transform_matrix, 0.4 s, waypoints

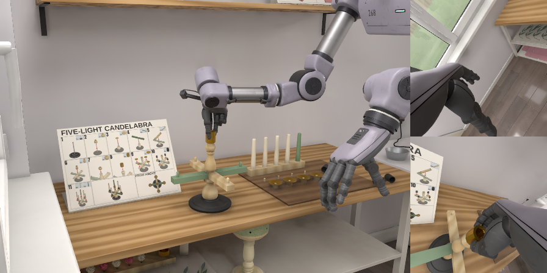R 482 -334 267, 1 0 -100, -43 -90 -1, 28, tips 13 25 124, 22 68 125, 5 68 125, -12 43 56, -28 40 51. L 317 326 303, -15 17 -97, -99 4 16, 96, tips 15 12 123, 26 -105 124, 5 -106 125, -16 -106 122, -40 -102 103. Base. Camera 735 995 618, -17 -95 -26, -98 17 0
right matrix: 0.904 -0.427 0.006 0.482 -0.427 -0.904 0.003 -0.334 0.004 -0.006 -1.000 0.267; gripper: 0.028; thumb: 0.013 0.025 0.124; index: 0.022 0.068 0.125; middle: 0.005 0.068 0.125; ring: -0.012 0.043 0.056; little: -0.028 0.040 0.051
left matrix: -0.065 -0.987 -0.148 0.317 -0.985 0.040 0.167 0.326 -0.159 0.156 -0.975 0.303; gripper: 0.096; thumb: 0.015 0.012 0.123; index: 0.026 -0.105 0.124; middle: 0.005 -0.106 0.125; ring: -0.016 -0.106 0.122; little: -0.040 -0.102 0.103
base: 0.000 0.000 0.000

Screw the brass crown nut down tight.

right matrix: 0.872 -0.489 -0.005 0.483 -0.489 -0.872 -0.002 -0.335 -0.004 0.004 -1.000 0.267; gripper: 0.030; thumb: 0.013 0.024 0.124; index: 0.022 0.069 0.125; middle: 0.005 0.069 0.124
left matrix: -0.065 -0.987 -0.148 0.317 -0.985 0.040 0.166 0.326 -0.158 0.157 -0.975 0.304
